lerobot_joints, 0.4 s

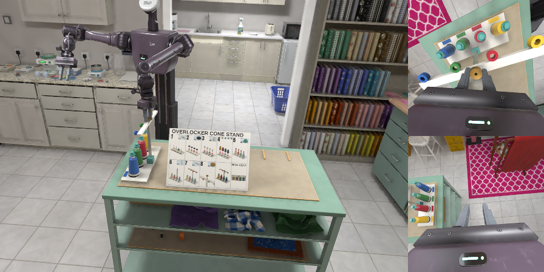R joints 112 65 -98 101 -67 -2 -68, 605 -298 1272, 56 14 -82, 26 -97 1, 30. L joints 110 26 -131 71 -65 27 -147, 599 236 1110, 0 0 -100, -98 21 0, 27. Torso joints 901. Base. Camera 1942 1007 1808, -84 -28 -46, -33 94 4
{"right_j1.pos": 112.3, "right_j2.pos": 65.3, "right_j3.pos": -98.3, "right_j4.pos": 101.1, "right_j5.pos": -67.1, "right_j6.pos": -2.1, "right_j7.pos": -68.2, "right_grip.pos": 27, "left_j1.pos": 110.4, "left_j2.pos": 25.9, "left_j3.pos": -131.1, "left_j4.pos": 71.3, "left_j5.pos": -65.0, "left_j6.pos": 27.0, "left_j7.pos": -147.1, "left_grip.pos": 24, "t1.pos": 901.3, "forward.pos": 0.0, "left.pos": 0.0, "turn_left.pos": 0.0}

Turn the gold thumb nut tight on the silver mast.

{"right_j1.pos": 112.3, "right_j2.pos": 65.3, "right_j3.pos": -98.3, "right_j4.pos": 101.1, "right_j5.pos": -67.1, "right_j6.pos": -2.1, "right_j7.pos": -68.2, "right_grip.pos": 27, "left_j1.pos": 111.3, "left_j2.pos": 25.4, "left_j3.pos": -133.0, "left_j4.pos": 71.8, "left_j5.pos": -63.5, "left_j6.pos": 28.1, "left_j7.pos": -155.2, "left_grip.pos": 34, "t1.pos": 901.3, "forward.pos": 0.0, "left.pos": 0.0, "turn_left.pos": 0.0}
